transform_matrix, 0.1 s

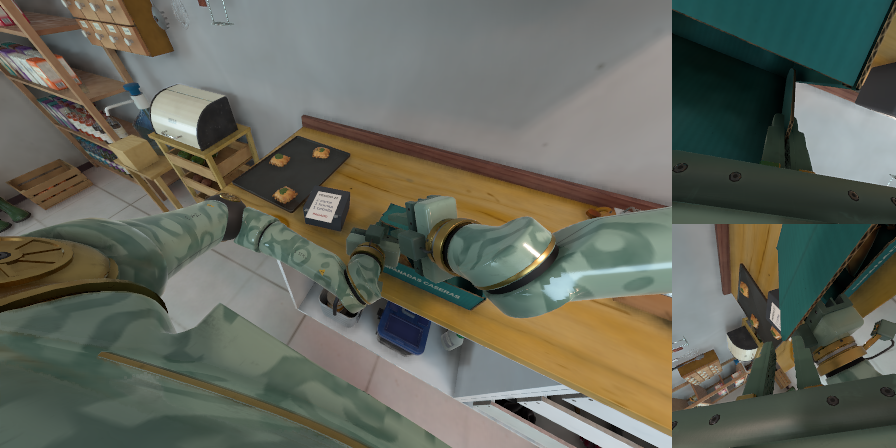R 391 60 238, 53 59 -61, -41 -46 -79, 20. L 483 99 129, 98 6 -21, -9 99 -14, 2. Base. Head 28 50. Camera 109 37 551, 57 30 -77, 47 -88 0
right matrix: 0.746 -0.406 0.528 0.391 -0.666 -0.461 0.587 0.060 0.005 -0.789 -0.614 0.238; gripper: 0.020
left matrix: -0.196 -0.093 0.976 0.483 -0.153 0.986 0.063 0.099 -0.969 -0.137 -0.207 0.129; gripper: 0.002
base: 0.000 0.000 0.000
head: 0.489 0.872

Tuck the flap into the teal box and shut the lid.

right matrix: 0.748 -0.407 0.524 0.390 -0.664 -0.461 0.588 0.059 0.002 -0.788 -0.615 0.238
left matrix: -0.186 -0.092 0.978 0.483 -0.156 0.986 0.063 0.099 -0.970 -0.141 -0.197 0.130; gripper: 0.000
